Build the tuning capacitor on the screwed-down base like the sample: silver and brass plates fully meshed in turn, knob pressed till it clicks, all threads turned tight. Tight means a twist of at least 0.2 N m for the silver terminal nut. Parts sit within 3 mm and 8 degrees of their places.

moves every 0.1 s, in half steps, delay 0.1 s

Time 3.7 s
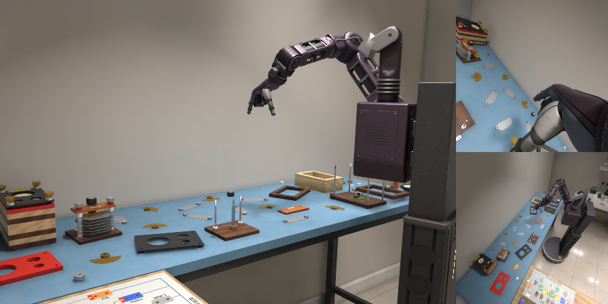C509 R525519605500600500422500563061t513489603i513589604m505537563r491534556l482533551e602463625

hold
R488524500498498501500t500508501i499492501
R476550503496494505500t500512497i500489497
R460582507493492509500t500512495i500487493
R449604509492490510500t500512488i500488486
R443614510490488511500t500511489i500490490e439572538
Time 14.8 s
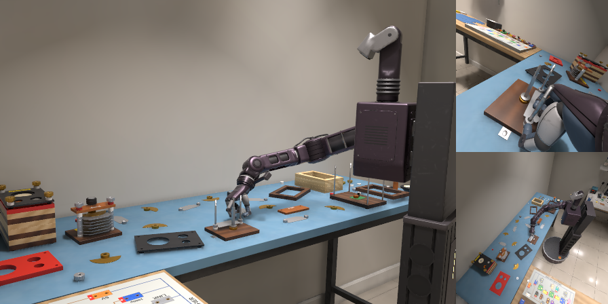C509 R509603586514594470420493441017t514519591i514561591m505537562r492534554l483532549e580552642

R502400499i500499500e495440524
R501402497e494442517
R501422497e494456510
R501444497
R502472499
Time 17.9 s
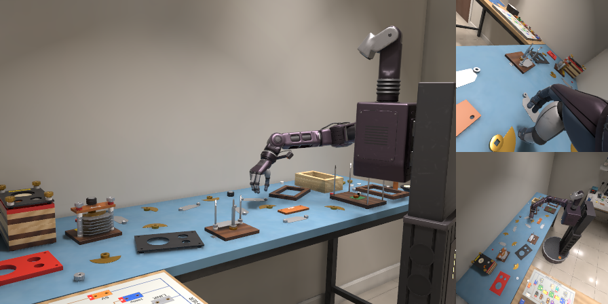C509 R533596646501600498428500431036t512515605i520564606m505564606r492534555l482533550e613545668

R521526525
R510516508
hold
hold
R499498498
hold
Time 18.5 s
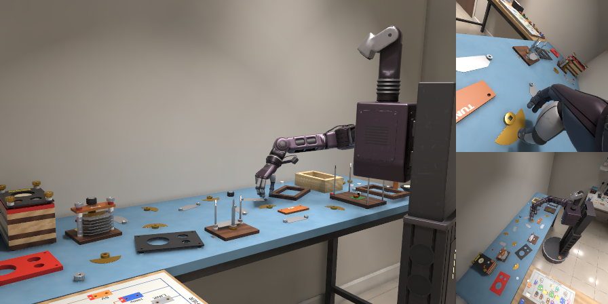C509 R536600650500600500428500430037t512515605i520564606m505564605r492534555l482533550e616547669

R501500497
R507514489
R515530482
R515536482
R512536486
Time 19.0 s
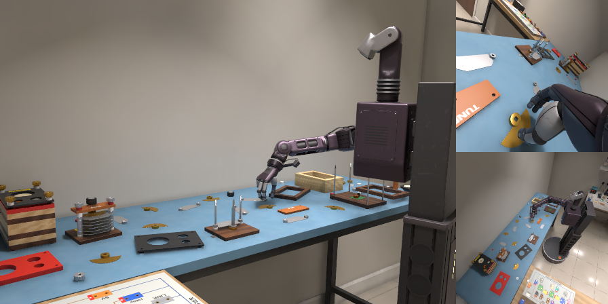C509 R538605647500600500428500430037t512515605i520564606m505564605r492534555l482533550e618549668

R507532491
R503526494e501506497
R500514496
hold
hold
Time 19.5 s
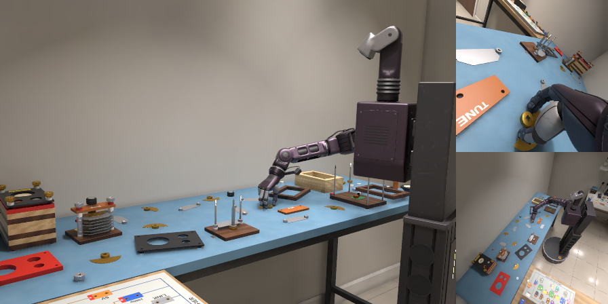C509 R539611646500600500428500430037t512515605i520564606m505564605r492534555l482533550e618551668

Rt500506500i500494500m500495500
hold
Ri500493500
Rt500505500i500493500m500495500
Rt500505500i500493500m500495500
Rt500505500i500493500m500495500
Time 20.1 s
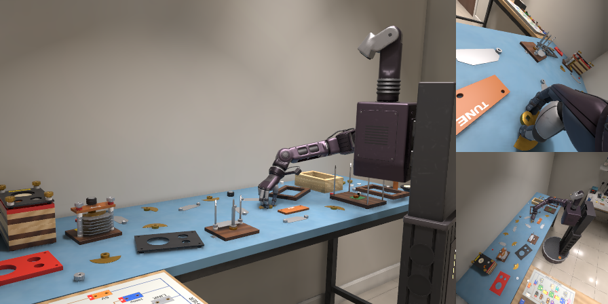C509 R539611646500600500428500430023t512521605i520555606m505557605r492534555l482533550e618551668

Rt500505500i500498499m500495500
Rt500500499m500495500
Rt501506498i499494498m500499499
Rt501511497i499492498m500498498r500500499l500500499
Rt501512497r500500497l500500498
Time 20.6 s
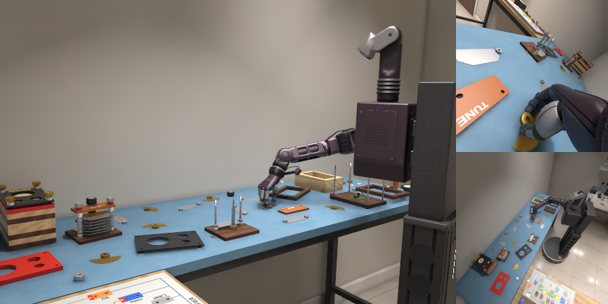C509 R539611646500600500428500430019t512522605i520553605m505553605r492534555l482533550e618551668

hold
Rm500497499l501500498
Rr500500498l501501498
Rr500500498
Rt502511497r500500498l501499501
Rl501499501
hold
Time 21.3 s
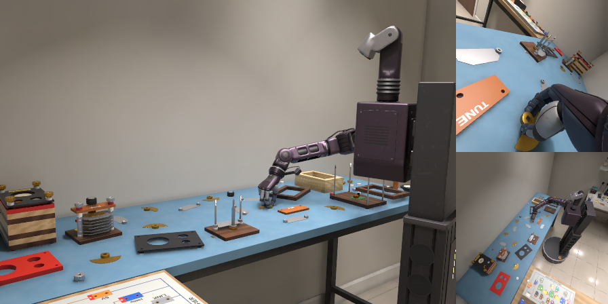C509 R539611646500600500428500430018t512523604i520553606m505554605r492533551l483532547e618551668

Rt502511498m500496499l501499501
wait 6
R501486497
R498472497
R486458485
R472452468
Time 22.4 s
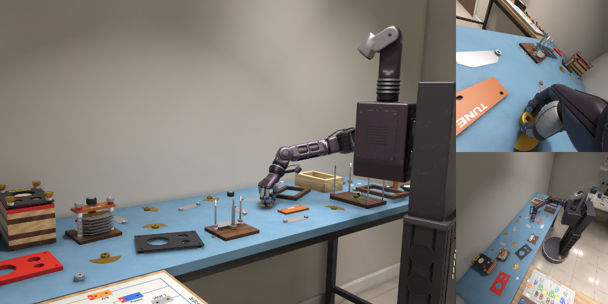C509 R539607646500600500428500430018t512523605i520553606m505554605r492533551l483531548e617549668

R448446443
R432446419
R424446403500498500500e417470472
R429446398e414472465
R435444392e417472458
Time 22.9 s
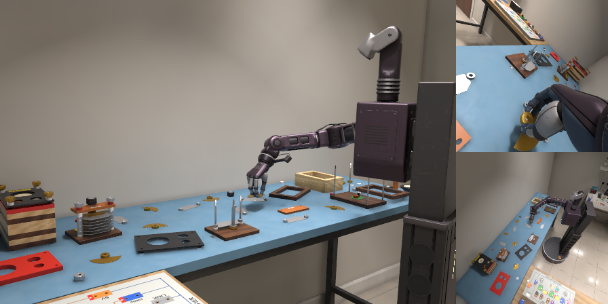C509 R523594628500600500429500430018t512523605i520553606m505554605r492533551l483531548e599543662

R441446388e422470453
R447446383
R452448379
R459456375501498502500
R466470374
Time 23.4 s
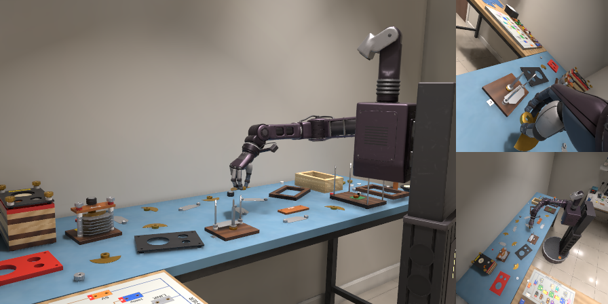C509 R509580598501600500429501429018t512523605i520553606m505554605r492533551l483531548e579535647

R474486388e445482430
R483498403
R490510436
R497518467
R500514488
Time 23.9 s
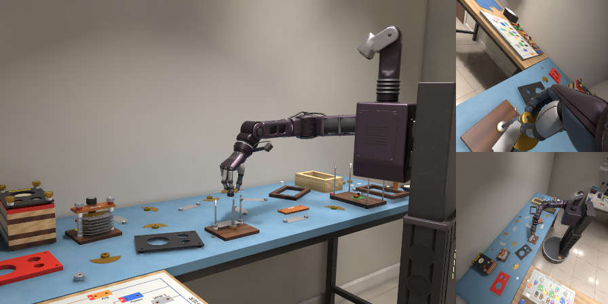C509 R503579574500600501430501429018t512523605i520553606m505554605r492533551l483531548e569534634

hold
hold
hold
R502508499500502500500
R502518499500506500500
R502522499
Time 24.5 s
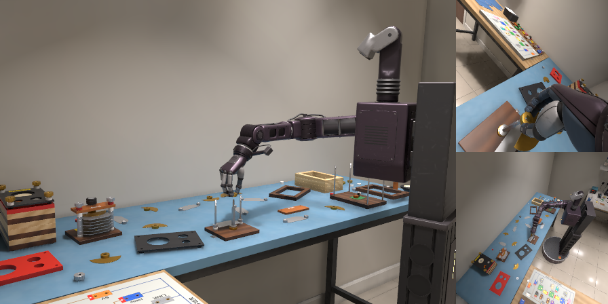C509 R503581574500600500429500430018t512523605i520553606m505554605r492533551l483531548e570536634

R502522499
R501524497
R501530497
R501532497
R502528499
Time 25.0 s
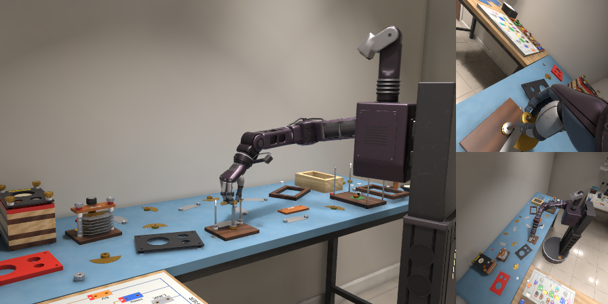C509 R503589574500600500428500431018t512523605i520553606m505554605r492533551l483531548e570540633

R502516499
hold
hold
hold
R501526497
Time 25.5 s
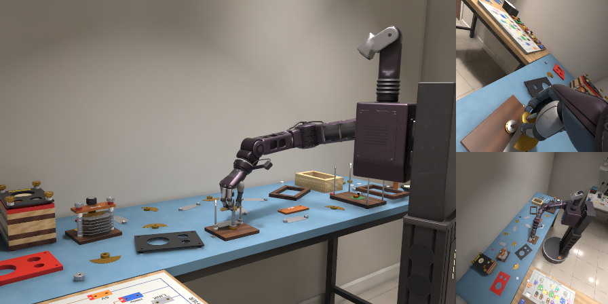C509 R503592574500600500428500431018t512523605i520553606m505554605r492533551l483531548e570541633

R501552497
R502558499e506548487
R502548499e507542489
R502528499
hold
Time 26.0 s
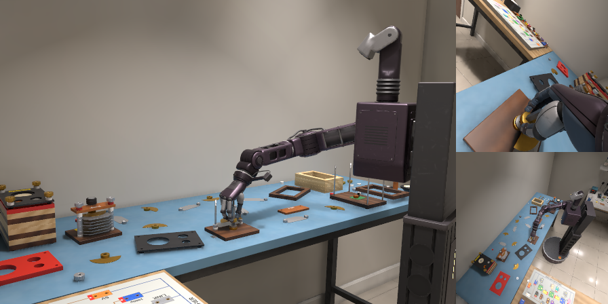C509 R503603574500600500428500431018t512523605i520553606m505554605r492533551l483531548e571550630

hold
hold
Rt501506499i499497499m500498499l500500501
Rt499500500i500499500m500499500l500500501
Rt500498500i500502500m500502500l501500500
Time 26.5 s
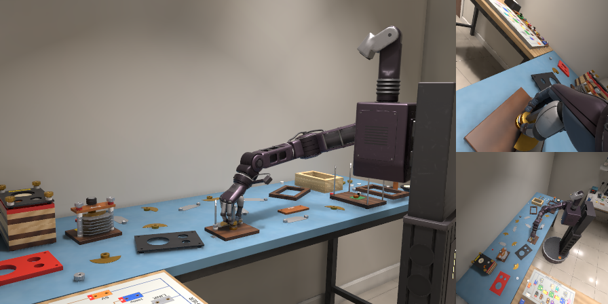C509 R503604574500600500428500431019t512522605i520553606m505554605r492533551l483531548e571550630

Rt500496500i500504500m500505500l500500499
Rt501491499i500512499m500511499r500500501l500501500
Rt501493499i500510499m500508500r500500502
Rt500496499l500500501
Ri500501500r500500502l500500501
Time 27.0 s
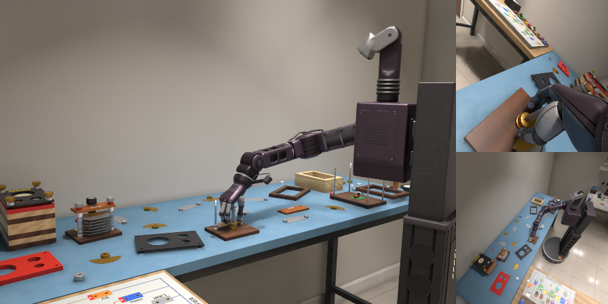C509 R503603574500600500428500431037t513514604i520564605m505563605r492533552l483532548e571550630

R502486499t500501500r500500502
R502460499
R499426498r500500502l500501501
R501396497
R501392497
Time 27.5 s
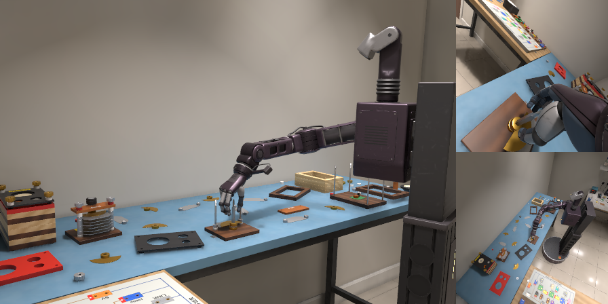C509 R503589574500600500428500431036t512515604i520563605m505563605r492533555l482533550e570543633

R502412499
R501444497499500498500
R501474497
hold
hold
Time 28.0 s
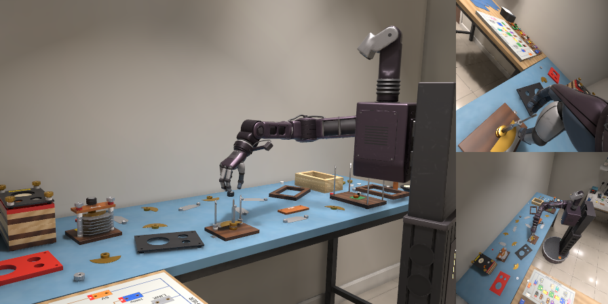C509 R503577573501600500428500431036t512515604i520563605m505563605r492533555l482533550e569536633

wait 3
R502502499
hold
R502500499
hold
hold
Rt500499501i499502501
Rt500494501i498508501m499493497
Rt500485501i496517501m499479483
Rt500479499i495521498m500474466
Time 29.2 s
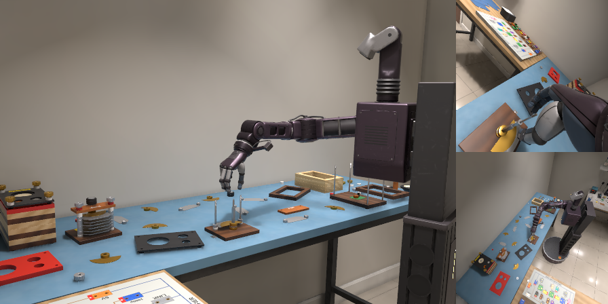C509 R503577574501600500428500431041t512509605i518572607m505555600r492533555l482533550e570536633

Rt500480498i494517497m500481466
Rm501493477
Ri498504499m501500489
Rm500500494
hold
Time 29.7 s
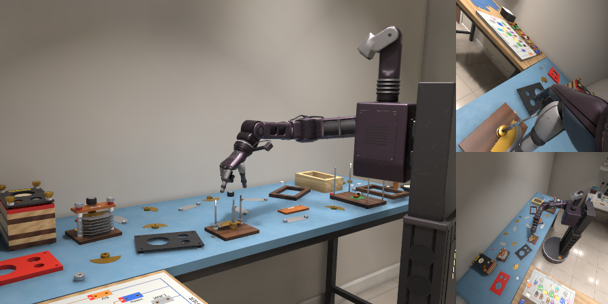C509 R503577574501600500428500431061t512490603i513589604m505537564r492533555l482533550e570536633

R508502509t501508501i500490499
R520506530498502497500t500511497i500488497e518500531
R540512556494504494500t500512494i500488492e539508558
R558518579490506494500t500512488i500488488e561520580
R571524593489506493500t500512489i500489491e580526590
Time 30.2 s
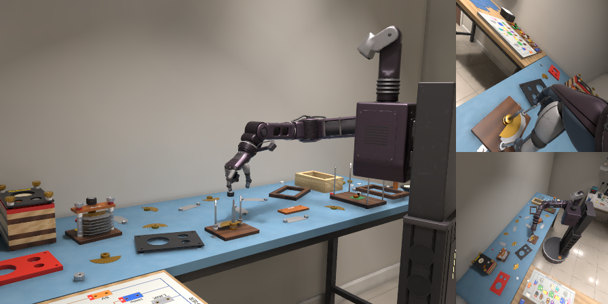C509 R511579584503600496426500433038t513504598i513573597m505536562r492533555l482533550e577538645

R578528593489506493500t501512492i501490494e588528583
R586534587488506491500t501511496i501491498e596530576
R590538582488506491500t500504499i501496499e601530566
R594540577486506492500t501514496i502487495m500500498r500501499l500500499e608528557
R596540569486506492500t500501500i500499500m501500500r500500501l500500501
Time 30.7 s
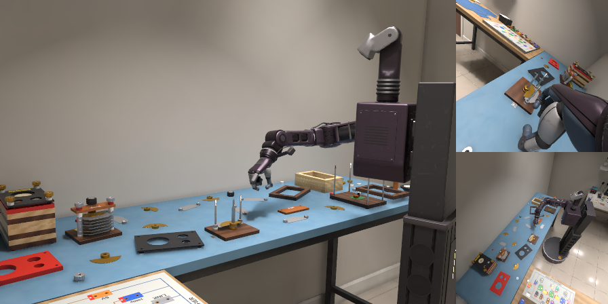C509 R533588607509598484422497437017t513518590i514559590m505536562r492533555l482533550e603546664

R601542561488506491500
R605542557488508491500t500498501i500499501m500500501r500500501l500500501
R601540545486508492500t500499501i500502501
R589536533487506494500
R569534522491504493500t500499500
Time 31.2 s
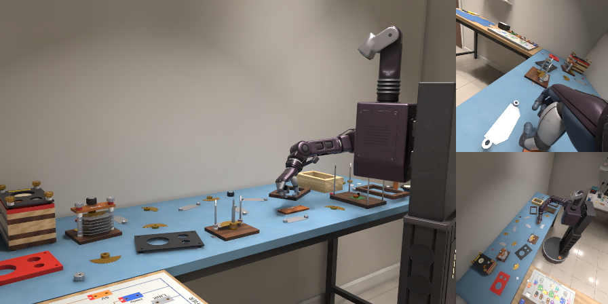C509 R559599621513595472418495443015t514520591i514559591m505536562r492534556l482533551e633551670

R544532511495502496500
R521524504
hold
hold
R499500498
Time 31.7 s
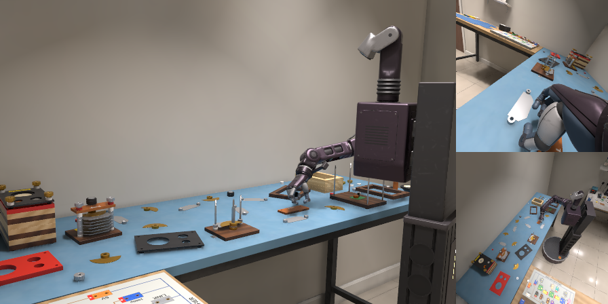C509 R566604622515594469417495444016t514519590i514560591m505536562r492534556l482533551e639552670

hold
R504506491
R513520479
R518532471e505508497
R518538468
R514536476
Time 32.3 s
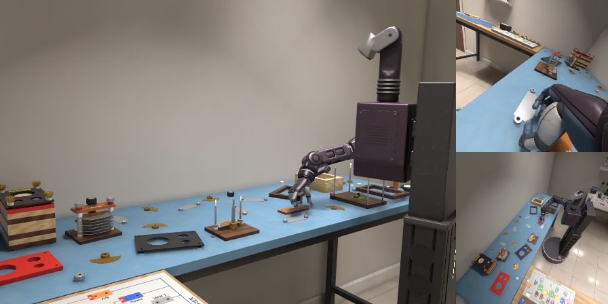C509 R568609618515594469417495444016t514519590i514560591m505536562r492534556l482533551e640554669

R508532486
R501522495
hold
hold
R501500497
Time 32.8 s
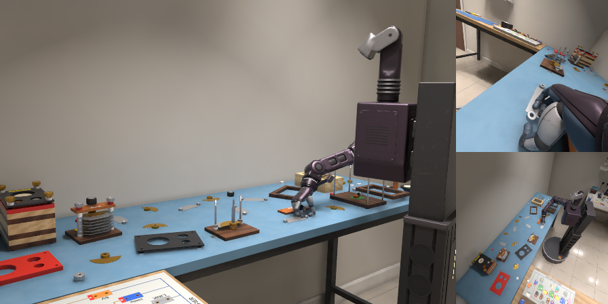C509 R570614616515594469417495444016t514519590i514560591m505536562r492534556l482533551e640556668

hold
Rt501505500i500495500
hold
R499502498i500495500
Ri501495500
Rt500501500i501495500
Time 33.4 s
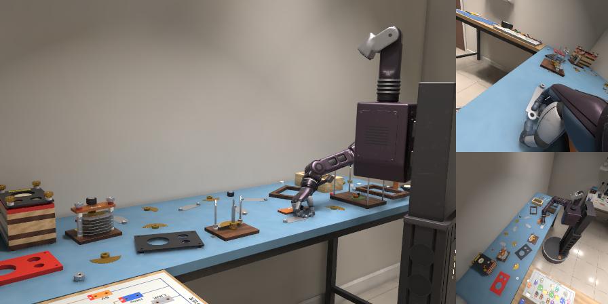C509 R570614616515594469417495444009t515524590i515554591m505536562r492534556l482533551e640556668

Rt499497500i500495500
Rt499496500i500495500
Ri500495500
Ri501495500
Ri501495500
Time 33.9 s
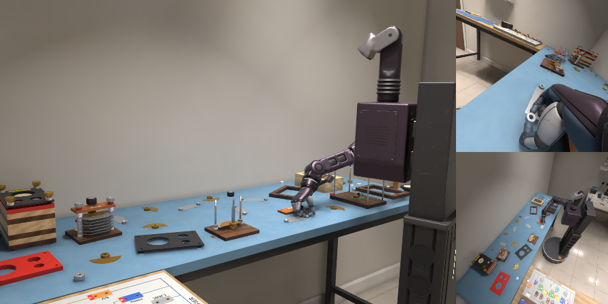C509 R570614616515594469417495444009t514521590i515547592m505536562r492534556l482533551e640556668

Rt500501500i500499500
Rt500504499i500499498m500500499r500500499l500500499
Rt500507498i500497497m500500497r500500497l500500498
Ri501496497l501499499
R499500498t500503499i501494497
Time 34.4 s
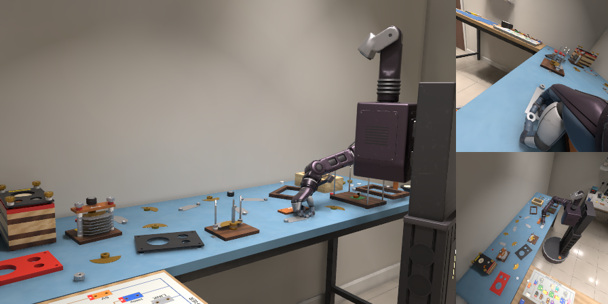C509 R570614616515594469417495444006t515524590i515548591m505536560r492534553l482533549e640556668

Ri501494498l501499499
Rl501499500
Ri501494497l501499500
hold
hold
hold
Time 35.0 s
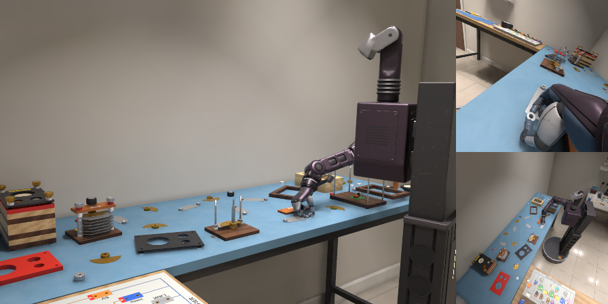C509 R570614616515594469417495444006t515524590i515548592m505536559r492534553l483531549e640556668

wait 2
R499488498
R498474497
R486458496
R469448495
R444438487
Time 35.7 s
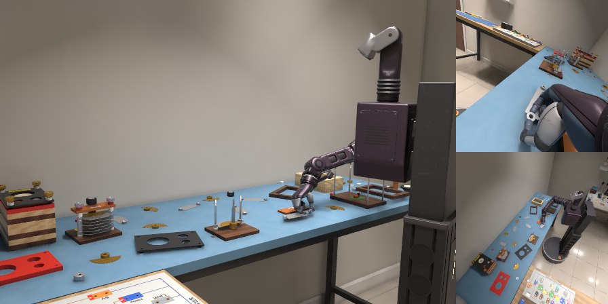C509 R568608616515594469417495444006t515524590i515548592m505536559r492534553l483531549e637554669

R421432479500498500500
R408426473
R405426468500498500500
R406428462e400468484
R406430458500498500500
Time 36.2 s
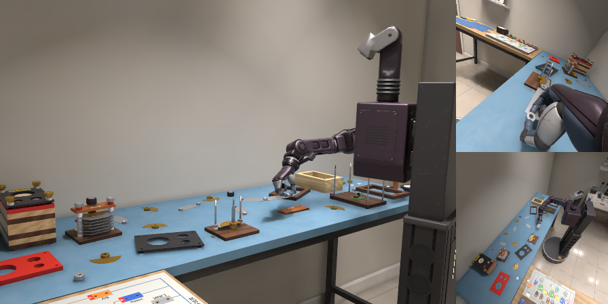C509 R546590610516594470418495443006t515524590i515548592m505536559r492534553l483531549e614548667

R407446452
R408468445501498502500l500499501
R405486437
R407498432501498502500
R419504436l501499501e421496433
